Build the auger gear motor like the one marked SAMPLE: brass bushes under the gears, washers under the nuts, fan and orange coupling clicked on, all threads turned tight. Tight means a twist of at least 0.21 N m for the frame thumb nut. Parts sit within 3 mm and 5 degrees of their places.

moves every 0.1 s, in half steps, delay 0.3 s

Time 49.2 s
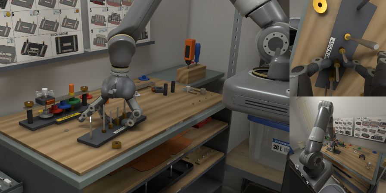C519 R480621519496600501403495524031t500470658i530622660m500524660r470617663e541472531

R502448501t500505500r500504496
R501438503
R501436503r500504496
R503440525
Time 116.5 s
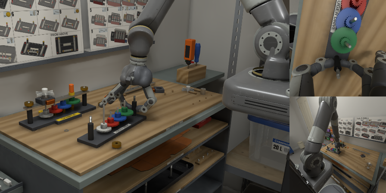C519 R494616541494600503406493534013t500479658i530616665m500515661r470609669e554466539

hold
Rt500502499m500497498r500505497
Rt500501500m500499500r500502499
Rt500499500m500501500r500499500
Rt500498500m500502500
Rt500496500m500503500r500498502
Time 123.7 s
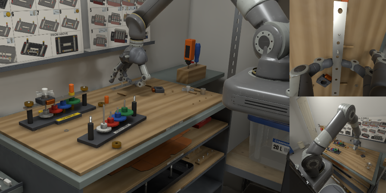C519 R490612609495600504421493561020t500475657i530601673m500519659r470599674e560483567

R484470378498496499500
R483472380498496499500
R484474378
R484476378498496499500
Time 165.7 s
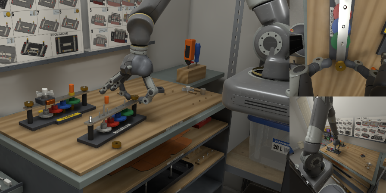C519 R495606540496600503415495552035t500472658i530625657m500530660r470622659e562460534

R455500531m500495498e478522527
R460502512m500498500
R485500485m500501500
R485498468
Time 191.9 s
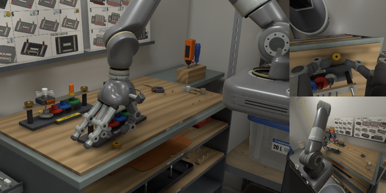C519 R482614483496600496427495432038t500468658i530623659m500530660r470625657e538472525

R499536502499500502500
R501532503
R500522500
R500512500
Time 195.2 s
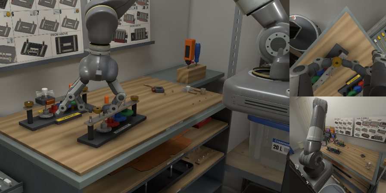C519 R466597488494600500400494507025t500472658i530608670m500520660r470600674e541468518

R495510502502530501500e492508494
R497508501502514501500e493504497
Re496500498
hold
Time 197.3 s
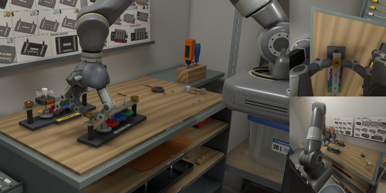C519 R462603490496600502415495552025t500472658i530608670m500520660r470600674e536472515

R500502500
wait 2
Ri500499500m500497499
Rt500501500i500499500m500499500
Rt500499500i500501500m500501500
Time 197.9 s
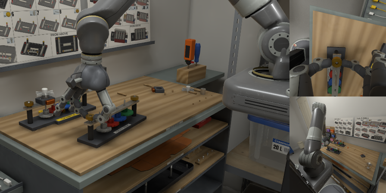C519 R461604490496600502415495552024t500473657i530607671m500520660r470600674e536472515

Rt500498500m500502500
Rt500496500m500503500
Rt500496500m500503500
hold
Rt500501500i500507495m500504500r500512493
Ri500512491r500516490
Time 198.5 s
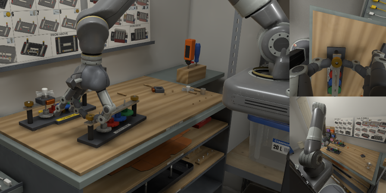C519 R461605490496600502415495552031t500469657i530608670m500523660r470600674e536473515

Ri500511491r500516489
R500500500i500509492r500513490
R497502492i500505496r500509493
R492504484500502500500i500507494r500506495
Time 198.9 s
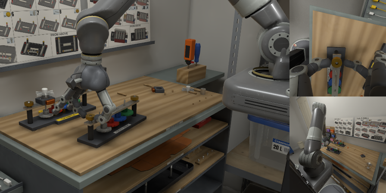C519 R461605490496600502415495552034t500470657i530616664m500527660r470613667e536473515

R490506478
R493506480i500505496
R510502480r500501499
R525500482
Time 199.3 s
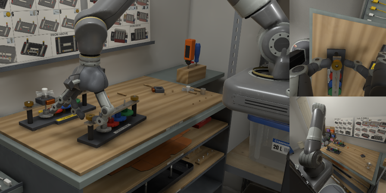C519 R460606487496600503415495553034t500470657i530621660m500527660r470624658e534474513

R519498501
R508500523
R509502534m500498499
R518500534
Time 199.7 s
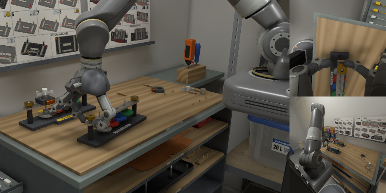C519 R463606483495600503415495552035t500470657i530624657m500528661r470624657e534473512

R529500525m500496499
R525500519m500495498
R489500526m500494498
R454500533
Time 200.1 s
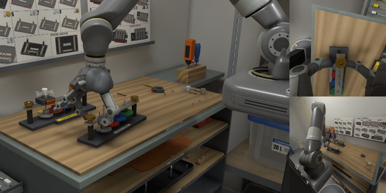C519 R466606490496600502415495553037t500470657i530625657m500530661r470624657e537471515

R460502513m500499500
R485500483m500501501
R488498467t500502501m500502501
R480500465t500504500
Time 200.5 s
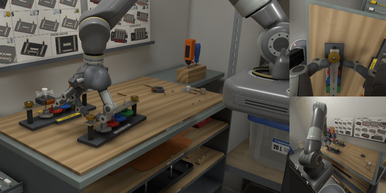C519 R461606495496600502415496553032t500469657i530625657m500525659r470625657e536472517

R471500477
R474500485t500506499
R509500478
R543498470t500507498
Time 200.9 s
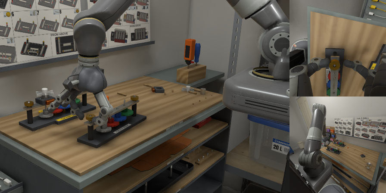C519 R458606488496600502415495552036t500467659i530625657m500527660r470625657e533475514

R540498488t500503499
R516498518t500500499
R510502532t500498500m500498499
R518502534e510494524
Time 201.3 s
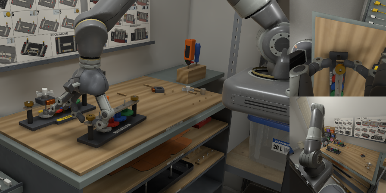C519 R462606484496600503415495553032t500472658i530625657m500528661r470625657e534473511

R527500524m500496498e514492519
R524500521m500495498
R489500526m500494497
R455498531
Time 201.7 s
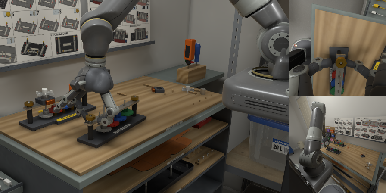C519 R465606490496600503415495553036t500471658i530625657m500531661r470625657e536471514

R460500512m500499500
R485502483m500501501
R488500467t500502500m500502501
R479502467
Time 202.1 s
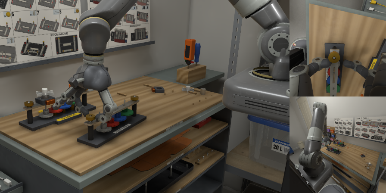C519 R461606495497600502415496553033t500469658i530625657m500525659r470625657e535473517

R471500477t500504499
R473498482t500505499
R508500475t500507498
R543500470
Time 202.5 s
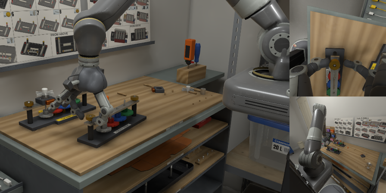C519 R459606489496600502415495552036t500467659i530625657m500527660r470625657e534474515

R540498488t500503499
R516498518t500499500
R509502534
R518500534m500496499
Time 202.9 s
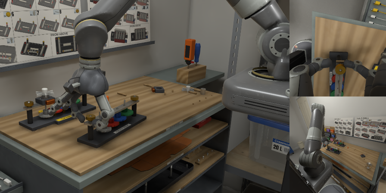C519 R462606484496600503415495553032t500472658i530625657m500528660r470625657e534474512

R527498522
R525500519
R489502526m500494498
R454500533
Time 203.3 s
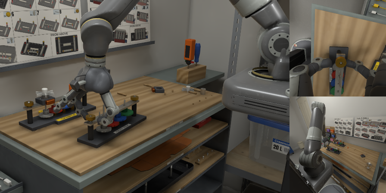C519 R466606490495600503415495553036t500471658i530625657m500530661r470625657e538471514

R460500513m500499499
R485500483m500501500
R488500467m500502501
R480502465e484512491
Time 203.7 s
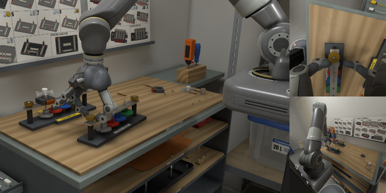C519 R461606495496600502415496553032t500470658i530625657m500525659r470625657e536472516

R469500476t500504499e481516494
R472498484t500505499
R510500476t500507498
R543500470
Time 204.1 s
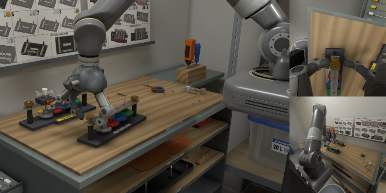C519 R458606488496600502415495552037t500467659i530625657m500527660r470625657e533475515

R540498488t500503499
R515498515t500499500
R510502532
R519500532m500497498
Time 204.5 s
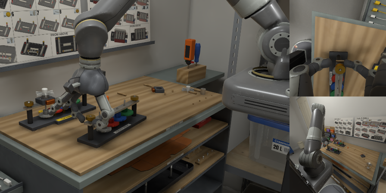C519 R463606484495600503415494552033t500472657i530625657m500529661r470625657e535473512

R527498522m500496498
R523498518m500495498
R489500526m500494497
R454500533m500494498
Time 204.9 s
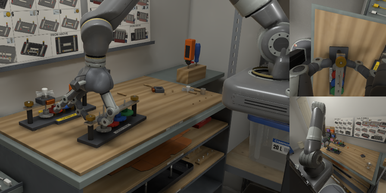C519 R465606490495600502415495553036t500471658i530625657m500531661r470625657e536471514

R460502512m500499500
R485502483m500501501
R488498467m500502501
R479500467t500503500
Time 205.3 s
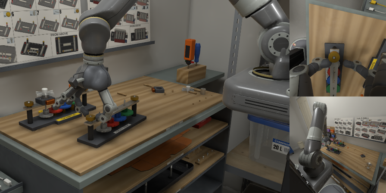C519 R461606495497600502415496553032t500469658i530625657m500525659r470625657e535473517

R471502477
R472500484t500505499
R509500478t500506498
R543498470t500507497
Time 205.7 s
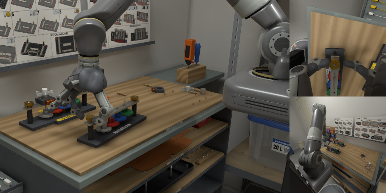C519 R459606489496600502415495552036t500467659i530625657m500526660r470625657e534474515

R540498487t500503499
R516498518t500500501
R509502534
R518502534t500499500
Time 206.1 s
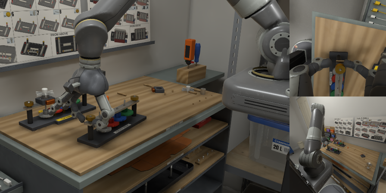C519 R463606484495600503415494552033t500472657i530625657m500529661r470625657e535472511

R527500522m500496499e514492519
R525500519
R490500528m500494498
R455498535
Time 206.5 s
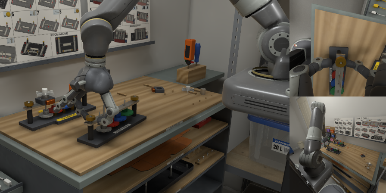C519 R466606490495600503415495553036t500472658i530625657m500531661r470625657e537471515

R459502524m500499499
R485502509m500501500
Rm500502501
Rt500502500
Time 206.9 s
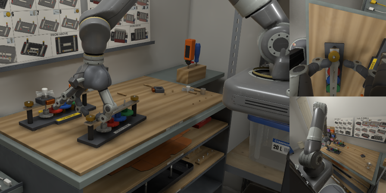C519 R461606496496600502415495553031t500471658i530625657m500525659r470625657e536473517

R497500497
R497500486
R496502472t500503500
R489502463
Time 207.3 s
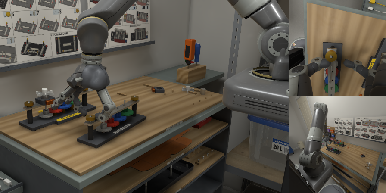C519 R461606496496600502415495552034t500469658i530625657m500527660r470625657e536473518

R478500465
R468500473t500505499
R471500481
R509500478t500507498
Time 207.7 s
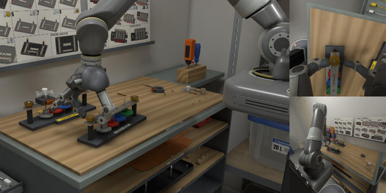C519 R461606491496600502415495552036t500468659i530625657m500527660r470625657e535474516

R542498472t500508497
R540498488t500503499
R515498515t500499500
R510502532t500497501
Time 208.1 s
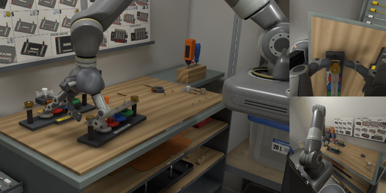C519 R461606484496600503415495553031t500473658i530625657m500527660r470625657e534473512

R518502534t500498500m500496498
R527500524
R523500518t500499500m500495498
R489500526m500494498
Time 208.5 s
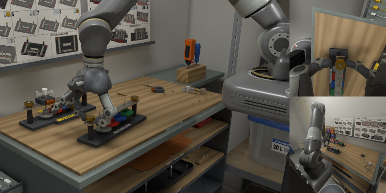C519 R464606489496600502415495552035t500472658i530625657m500530661r470625657e537471514

R456500533
R460500512m500499500
R485500483m500501501
R488500467m500502501
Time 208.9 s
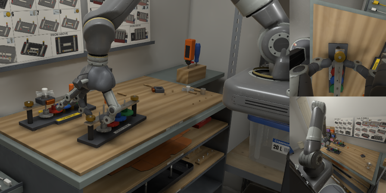C519 R464606494495600503415495553031t500471658i530625657m500526660r470625657e538471516

R479502467t500503499
R469500476t500504499
R473498482t500505499
R510500476t500506498e502498496
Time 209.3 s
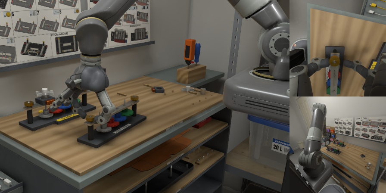C519 R460606490496600502415495552035t500467659i530625657m500526660r470625657e535474515

R543500470t500507498e518482494
R539498490t500503499e519482497
R515498515t500499500
R511502531
